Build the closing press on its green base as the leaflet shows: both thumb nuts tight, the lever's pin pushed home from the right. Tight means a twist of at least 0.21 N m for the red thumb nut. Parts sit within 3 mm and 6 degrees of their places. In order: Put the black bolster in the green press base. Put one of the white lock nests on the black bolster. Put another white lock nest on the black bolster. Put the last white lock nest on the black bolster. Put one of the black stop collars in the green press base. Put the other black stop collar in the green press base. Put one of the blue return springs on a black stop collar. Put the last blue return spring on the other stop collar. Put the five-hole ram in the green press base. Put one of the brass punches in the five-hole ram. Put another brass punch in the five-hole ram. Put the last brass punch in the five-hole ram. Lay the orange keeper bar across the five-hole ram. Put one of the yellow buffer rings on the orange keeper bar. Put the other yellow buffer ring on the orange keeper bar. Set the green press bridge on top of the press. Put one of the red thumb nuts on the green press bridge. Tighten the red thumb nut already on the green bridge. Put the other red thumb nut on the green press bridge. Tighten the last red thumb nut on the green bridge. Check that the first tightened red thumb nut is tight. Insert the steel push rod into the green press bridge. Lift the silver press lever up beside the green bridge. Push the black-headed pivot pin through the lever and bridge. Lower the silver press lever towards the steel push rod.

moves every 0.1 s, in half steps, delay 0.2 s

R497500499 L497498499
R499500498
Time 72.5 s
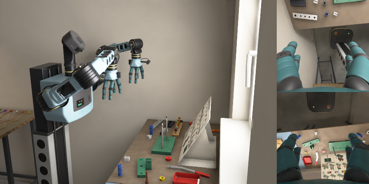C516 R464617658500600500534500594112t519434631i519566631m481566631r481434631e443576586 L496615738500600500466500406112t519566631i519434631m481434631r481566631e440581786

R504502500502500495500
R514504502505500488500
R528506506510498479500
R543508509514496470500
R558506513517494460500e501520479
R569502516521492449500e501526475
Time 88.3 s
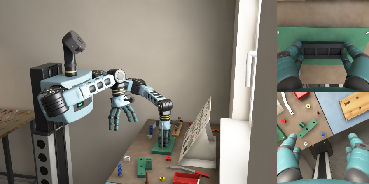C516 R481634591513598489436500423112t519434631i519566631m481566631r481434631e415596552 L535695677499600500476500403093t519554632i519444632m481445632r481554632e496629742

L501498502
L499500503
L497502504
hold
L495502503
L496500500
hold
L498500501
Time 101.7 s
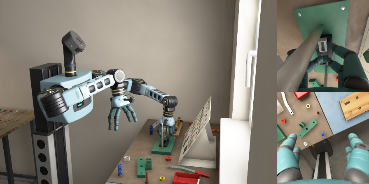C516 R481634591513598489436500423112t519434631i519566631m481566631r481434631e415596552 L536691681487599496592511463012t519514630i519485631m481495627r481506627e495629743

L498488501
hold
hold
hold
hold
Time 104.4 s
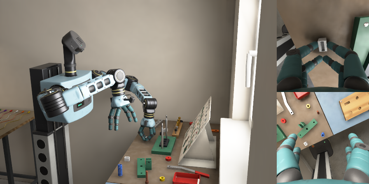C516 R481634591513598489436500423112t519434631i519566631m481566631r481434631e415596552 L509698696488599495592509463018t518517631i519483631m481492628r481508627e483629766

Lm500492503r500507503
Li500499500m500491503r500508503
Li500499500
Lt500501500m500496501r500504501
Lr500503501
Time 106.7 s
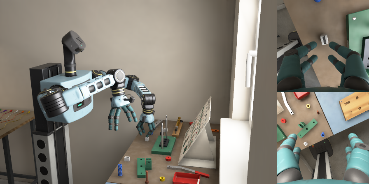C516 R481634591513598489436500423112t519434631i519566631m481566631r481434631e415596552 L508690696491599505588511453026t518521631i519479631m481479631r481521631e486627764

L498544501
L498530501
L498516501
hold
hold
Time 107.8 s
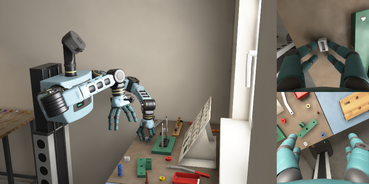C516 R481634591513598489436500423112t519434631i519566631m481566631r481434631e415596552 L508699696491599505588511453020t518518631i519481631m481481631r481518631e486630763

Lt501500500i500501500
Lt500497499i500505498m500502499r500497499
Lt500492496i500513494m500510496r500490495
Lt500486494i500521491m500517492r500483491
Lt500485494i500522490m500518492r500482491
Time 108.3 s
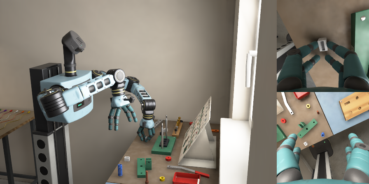C516 R481634591513598489436500423112t519434631i519566631m481566631r481434631e415596552 L508699696491599505588511453015t519516631i519484631m481486630r481512631e486630763

L498496501t500485494i500522490
L502476499
L511454494
L538444478498498501500e521482476
L570444462496494502500
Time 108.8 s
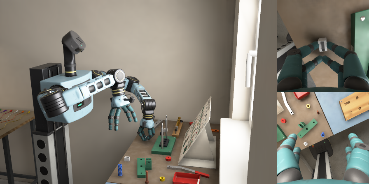C516 R481634591513598489436500423112t519434631i519566631m481566631r481434631e415596552 L508698696491599505588510453012t519514630i519485631m481493627r481505627e486630763

L598446445496492505500
L612450438494490505500
L608466440493488504500
L595486449493488504500
L563510465492488502500
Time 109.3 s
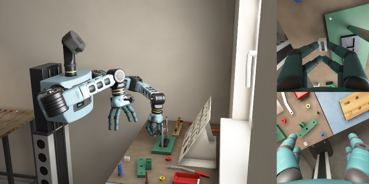C516 R481634591513598489436500423112t519434631i519566631m481566631r481434631e415596552 L523687688488599503589512456012t519514630i519485630m481493627r481505627e492627753

L536526482494490501500
L514526493
L504516498497496499500
L500506500
hold
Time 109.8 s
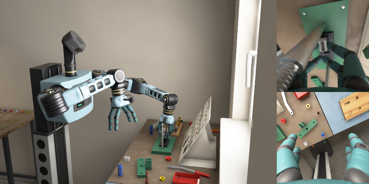C516 R481634591513598489436500423112t519434631i519566631m481566631r481434631e415596552 L535688681485599497592513462012t519514630i519485630m481493627r481505627e496628742

hold
hold
L498502501498500501500
L499504503493500504500
L499506503491500505500
L499506503
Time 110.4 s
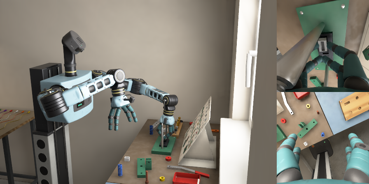C516 R481634591513598489436500423112t519434631i519566631m481566631r481434631e415596552 L536689681485599496592512463012t519514630i519485631m481493627r481505627e495628742

L501506502
L502504504498500501500
L502504504
L502504504502500499500
L499506503505500497500
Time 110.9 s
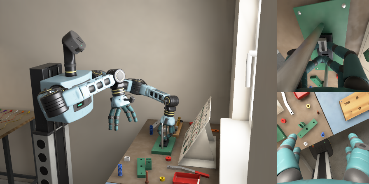C516 R481634591513598489436500423112t519434631i519566631m481566631r481434631e415596552 L536691681483598492592513462012t519514630i519485630m481493627r481505627e495629743

L496508500507500492500
L495508498507500492500
hold
L496504500
hold
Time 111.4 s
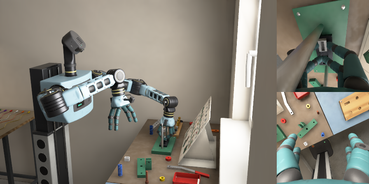C516 R481634591513598489436500423112t519434631i519566631m481566631r481434631e415596552 L536692681486599496592511463012t519514630i519485631m481493627r481505627e495630743

hold
L498500501500500500500
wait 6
Lm500511494r500489494
Lt500487495i500521491m500509495r500491495
R512500496 Lt500494498i500510496m500504498r500496498
R532500488 Lt500501500i500499500m500498500r500502500
R556500478 Lt500502500i500498500m500496500r500505500
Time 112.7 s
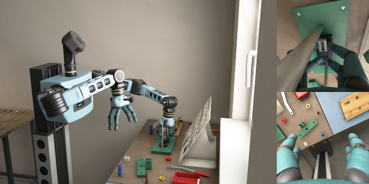C516 R481634591513598489436500423112t519434631i519566631m481566631r481434631e415596552 L536692681487599497592511463012t519514630i519485631m481493627r481505627e495629743

R573500471 Lt500505500i500496500m500494500r500506500
R575498470 L498484501500502500500t500507501i500495500m500491502r500511502
R564498476 L495460503500504500500t500508501i500495500m500490503r500511503
R544498484 L472440508500528500500t500505501i500498500m500491503r500510503
L439432513502566499500t500501500r500507502
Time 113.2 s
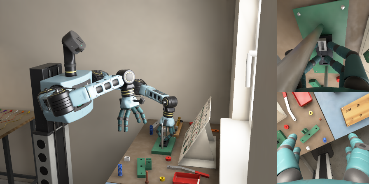C516 R493634586512599489436499423112t519434631i519566631m481566631r481434631e421596554 L536691681487599497592511462023t519519631i519480631m481486628r481513628e495629743

R507498496 L405442504504596498500m500496501
L382458480505616497500
L373482446505614497500m500499500
L375504416504602498500
L380520393503590496500
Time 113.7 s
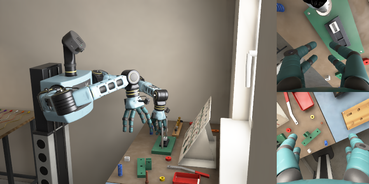C516 R498634585513599489436500423112t519434631i519566631m481566631r481434631e424596556 L521680681490599505561510422027t519522631i519478631m481479631r481521631e495625748

L381528383501584497500
L384530380501580497500
L384530380499580498500
L388530383498576496500
L394528390496572497500
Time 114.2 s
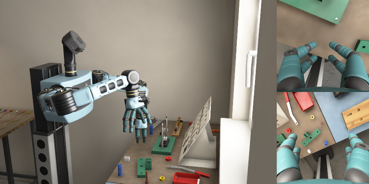C516 R498634585513598489436500423112t519434631i519566631m481566631r481434631e424596556 L496685656498599511498511401027t519522631i519478631m481478631r481521631e498629727

L409524407496562497500
L429518428497548499500
L454512454497532499500
L475506477
hold
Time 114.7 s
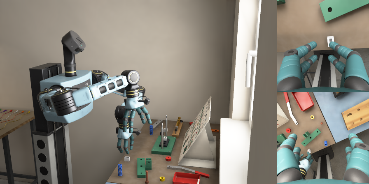C516 R498634584513598489436500423112t519434631i519566631m481566631r481434631e424596556 L480690639504599510461511409027t519522631i519478631m481478631r481521631e495631709

hold
hold
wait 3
R500498504 L499498503
R501498506
hold
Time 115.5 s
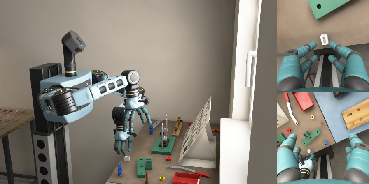C516 R498634584513598489436500423112t519434631i519566631m481566631r481434631e424596556 L478690637505599509456510411027t519522631i519478631m481478631r481521631e494631706

hold
R497498504
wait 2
L500520500
L500538500
L500548500500502500500
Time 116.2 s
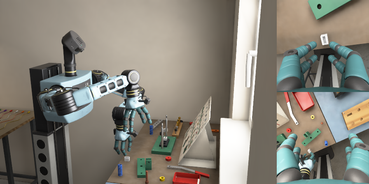C516 R498634585513598489436500423112t519434631i519566631m481566631r481434631e424596556 L478690637505599509456510411027t519522631i519478631m481478631r481521631e494631706

L498544501
L498530501
hold
hold
hold
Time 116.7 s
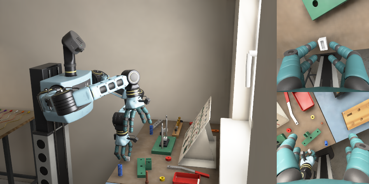C516 R498634585513598489436500423112t519434631i519566631m481566631r481434631e424596556 L478698636504599510455511411027t519522631i519478631m481478631r481521631e493634705

hold
Lt500495500i500505500m500504500r500496500
hold
Li500505500m500504500
Lt500495500i500505500m500504500r500496500
Lt500495500i500505500m500504500r500496500
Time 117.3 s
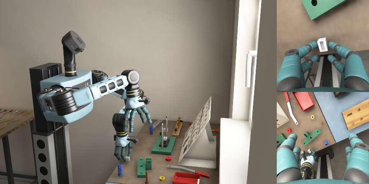C516 R498634585513598489436500423112t519434631i519566631m481566631r481434631e424596556 L478699636505599509455511411021t519518631i519481631m481481631r481519631e493635705

Lt500501500i500501500m500504500
Lt500499499i500502499m500501500r500499500
R499498503 Lt500494497i500510496m500507497r500493497
Lt500487495i500518493m500515494r500486494
Lt500484493i500523489m500520490r500480490
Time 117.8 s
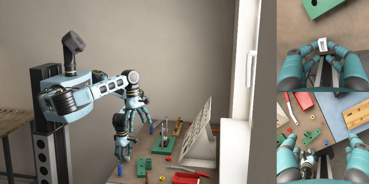C516 R498634585513598489436500423112t519434631i519566631m481566631r481434631e424596556 L478699636505599509455511411017t519517631i519483632m481486631r481515631e493635705

L500494504t500485494r500485493
L505474509500504500500i500523489m500511494
L517452520500512500500
L548446549501532502500
L579452579501552502500
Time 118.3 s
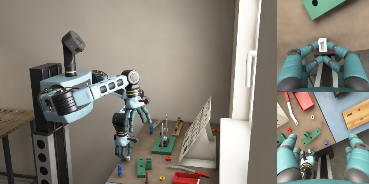C516 R498634585513598489436500423112t519434631i519566631m481566631r481434631e425596556 L478698637505599509455510411012t519514630i519485631m481495627r481506627e493634706

L602462602504566503500
L614466617504574503500
L619468621505578502500
L620468623505582502500
L625474616507588501500
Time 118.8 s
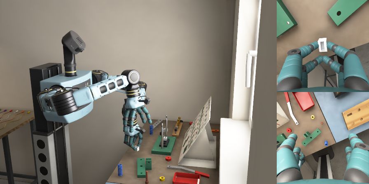C516 R498634585513598489436500423112t519434631i519566631m481566631r481434631e425596556 L494689652507599508428510432012t519514630i519485631m481495627r481506627e498626723

L630482604507596501500
L631502574509606500500
L624518544508610498500
L603528517507596496500
L577526501504576495500
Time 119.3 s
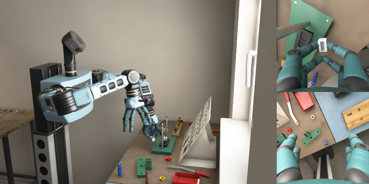C516 R498633585513598489436500423112t519434631i519566631m481566631r481434631e424596556 L519685673510599506401511488012t519514630i519485631m481495627r481506627e497620744

L546518497503548496500
hold
hold
hold
hold
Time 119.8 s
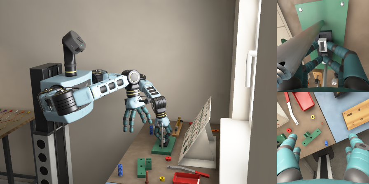C516 R498633585513598489436500423112t519434631i519566631m481566631r481434631e425596556 L535689675514599504407511536012t519514630i519485631m481495627r481506627e497620742

hold
L496500497501500497500
L495502494506498495500
L493502490507496492500
L494504492507496492500
L495506496
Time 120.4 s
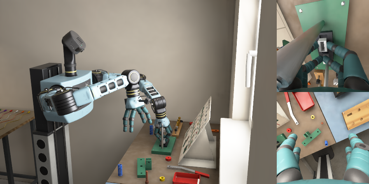C516 R498633585513598489436500423112t519434631i519566631m481566631r481434631e425596556 L535689675515599504408513537012t519514630i519485631m481495627r481506627e497620742

L494506497
L492504497500500500500
L495504498498500501500
L497504499495500503500
L500508500494502505500
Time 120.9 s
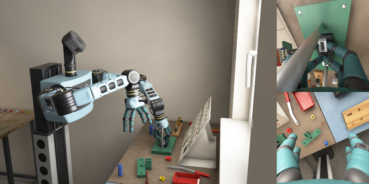C516 R498633585513598489436500423112t519434631i519566631m481566631r481434631e425596556 L534691673518598508408514536012t519514630i519485631m481495627r481506627e498621739

L501510502491502509500
hold
hold
hold
hold
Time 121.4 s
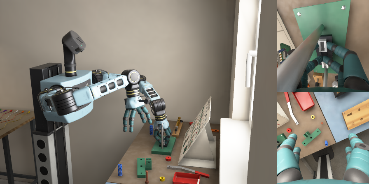C516 R498633585513598489436500423112t519434631i519566631m481566631r481434631e425596556 L534692673515599504408512536012t518514630i519485631m481495627r481506627e497621741

L498498501
hold
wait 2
Lt500488496i500520491m500509496r500491496
Lt500495498i500509497m500504498r500496498
Lt500501500i500499500m500499500r500501500
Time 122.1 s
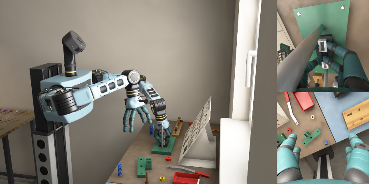C516 R498633585513598489436500423112t519434631i519566631m481566631r481434631e425596556 L534692673514599503408512536012t518514630i519485631m481495627r481506627e497622741

L498500501t500503500i500497500m500497500r500503500
Lt500505500i500495500m500495500r500505500
Lt500506501i500495500m500491502r500509502
Lt500507501m500490503r500510503
L498500501t500507501m500490503r500509503
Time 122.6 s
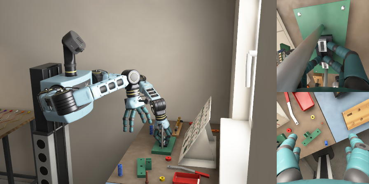C516 R498633585513598489436500423112t519434631i519566631m481566631r481434631e425596556 L534692673514599503408512536019t518517630i519481631m481491627r481510627e497621741

L498500501t500507501m500493502r500507502
L498482501t500507501m500495501
L495456503501500502500t500501501r500503501
L472426508t500497500
L446408517
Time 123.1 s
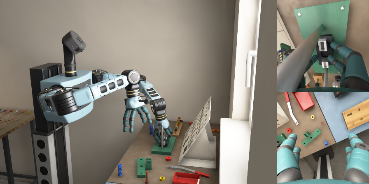C516 R498634585513598489436500423112t519434631i519566631m481566631r481434631e425596556 L534691673514599503408512536031t518525631i519478631m481480631r481520631e497621741

L430398538504500500500
L426398565510500502500
L449412598517500502500
L478432626525502505500
L506458643530502505500
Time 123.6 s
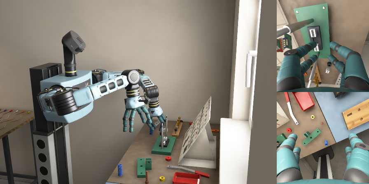C516 R498633585513598489436500423112t519434631i519566631m481566631r481434631e425596556 L523671682514599506408511537027t518522631i519478631m481479631r481521631e494613752

L524480652532502506500
L539508649532502506500
L549536643532502506500
L559562632531502504500
L565580622529502503500
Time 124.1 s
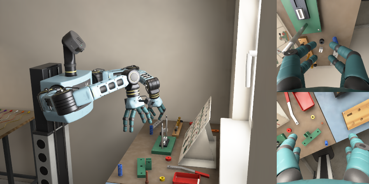C516 R498633585513598489436500423112t519434631i519566631m481566631r481434631e425596556 L527667708511597523408501539027t518522631i519478631m481479631r481521631e488611764

L564588611526502502500
L560586599525502501500e503518494
L549572583520502499500
L537554562515502499500
L523534540
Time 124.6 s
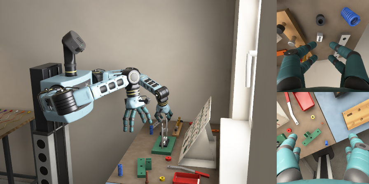C516 R498633585513598489436500423112t519434631i519566631m481566631r481434631e425596556 L539683732509591540408491539027t518522631i519478631m481479631r481521631e486615767

hold
L503506510504500498500
hold
hold
hold
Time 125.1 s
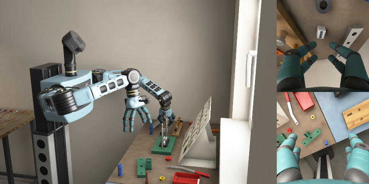C516 R498633585513598489436500423112t519434631i519566631m481566631r481434631e425596556 L543688738509589545409489539027t518522631i519478631m481479631r481521631e487616766

hold
hold
L498498496
hold
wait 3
L495518494
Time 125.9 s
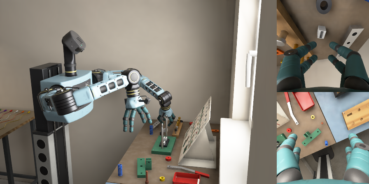C516 R498633585513598489436500423112t519434631i519566631m481566631r481434631e425596556 L543688738509589545409490539027t518522631i519478631m481479631r481521631e487616765

L494538488500498500500
L494548488
L496544493
L496530497
hold
hold
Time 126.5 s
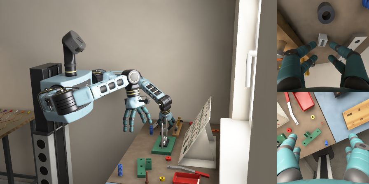C516 R498633585513598489436500423112t519434631i519566631m481566631r481434631e425596556 L543695736509588546408489538027t518522631i519478631m481479631r481521631e488619763

hold
hold
Lt500495500i500505500m500504500r500495500
hold
Lt500495500i500505500r500495500
Lt500495500i500505500m500504500r500495500
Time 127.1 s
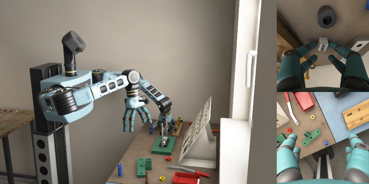C516 R498633585513598489436500423112t519434631i519566631m481566631r481434631e425596556 L543697736509589546408489538026t518521631i519479631m481479631r481521631e488620763

Lt500495500i500505500m500504500r500495500
Lt500499500i500501500
Lt500497499i500505498m500503499r500496499
Lt500492496i500514494m500510496r500490495
L497494499t500487494i500521491m500516493r500483492
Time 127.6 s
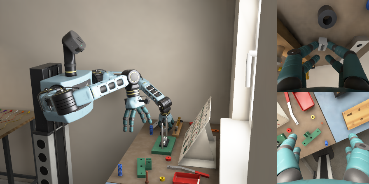C516 R498633585513598489436500423112t519434631i519566631m481566631r481434631e425596556 L543697736509589546408489538016t518515632i519483632m481485631r481513631e488620763

L497470495500498500500m500515493
L493440486498496501500t500487495i500522491m500511495r500489495
L481412458496488502500i500522490r500490495
L470394428496480502500
L459382404496476505500i500521490
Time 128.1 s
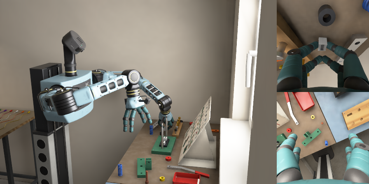C516 R498633585513598489436500423112t519434631i519566631m481566631r481434631e425596556 L542691735508589545408490537012t518513630i519485631m481493628r481505627e488617763

L456376392496472505500
Re503502501 L453374387494472505500e532448441
L453378383494472505500t500489496i500520491m500509496r500491496e531428430
L458392371493476504500e533412407
L465414358496480505500e528406384
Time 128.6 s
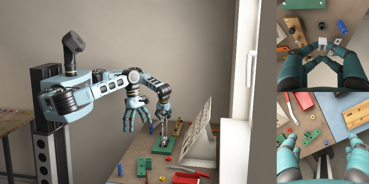C516 R498633585513598489436500423112t519434631i519566631m481566631r481434631e425596556 L536671718500591542403489523012t518513630i519485631m481493628r481505627e492612757

L479454351e525430365
L494498352500492500500t500490496i500519492m500508496r500492496e520466357
L507560386r500493496e517514381
L519612427e514550409
L524642463m500507496e510570436
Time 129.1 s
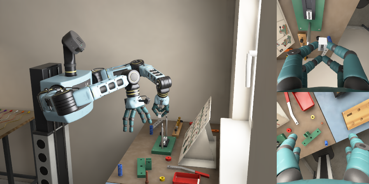C516 R498633585513598489436500423112t519434631i519566631m481566631r481434631e425596556 L530656690493591540401487511012t518513630i519485631m481493628r481505628e498597735

L523646484497500499500e506572450
L519624493
L513594495
L508556498t500489496i500520491m500508496r500492496
hold
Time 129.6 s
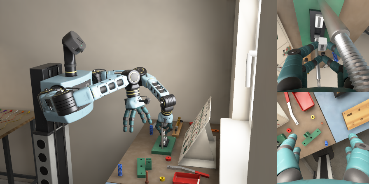C516 R498634585513598489436500423112t519434631i519566631m481566631r481434631e425597556 L534681680492591540401487510013t518514630i519485631m481493628r481505628e500608721

L501510502
hold
hold
L498500501
L498502501498502501500
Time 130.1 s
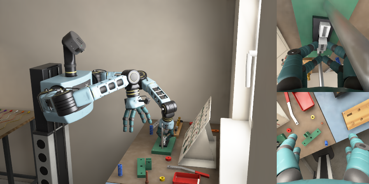C516 R498633585513598489436500423112t519434631i519566631m481566631r481434631e425597556 L536688680493592539401488511012t518513630i519485631m481493628r481505627e500612719

L499504503496506505500
L499506503496506505500
L499508503
L499508503499502503500
L502504504
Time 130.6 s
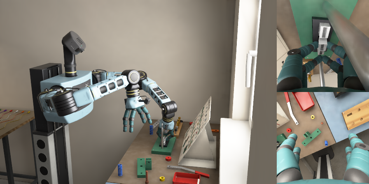C516 R498633585513598489436500423112t519434631i519566631m481566631r481434631e425597556 L536689680492592538402486513012t518513630i519485631m481493628r481505627e500612720

L502502504
L502502504502502499500
L499506503505502497500
L496508500508502494500
hold
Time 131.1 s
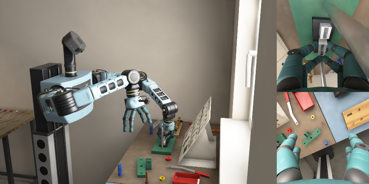C516 R498633585513598489436500423112t519434631i519566631m481566631r481434631e425597556 L536690680492592538402485514012t518514630i519485631m481493628r481505627e500613719

L496506500504500495500
hold
L499500503499500503500
L500500504497500504500
hold
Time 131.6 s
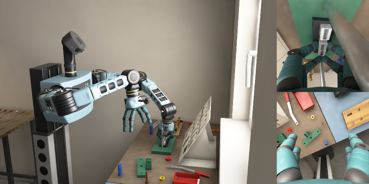C516 R498633585513598489436500423112t519434631i519566631m481566631r481434631e425597556 L536690680495591541402488514012t518514631i519485631m481493628r481505627e499613718

L499500503
hold
hold
L499494503499500503500
L499490503
L499486503498500501500
